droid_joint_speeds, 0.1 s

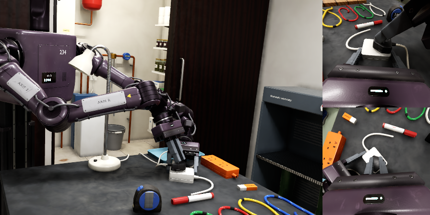R joints 56 -3 -42 63 -63 -81 -67, 655 27 72, 55 -11 -83, -21 -98 -1, 14. L joints 55 33 -62 64 -41 21 -140, 659 52 22, 33 -83 -45, -93 -37 0, 80. Torso joints 713. Camera 1023 -906 429, -42 89 -19, 89 45 8

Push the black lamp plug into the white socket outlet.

[0.03, 0.00, -0.10, -0.15, 0.11, 0.13, -0.05, 0.87, 0.01, -0.01, -0.01, -0.03, 0.00, 0.01, 0.00, 0.36, -0.001]
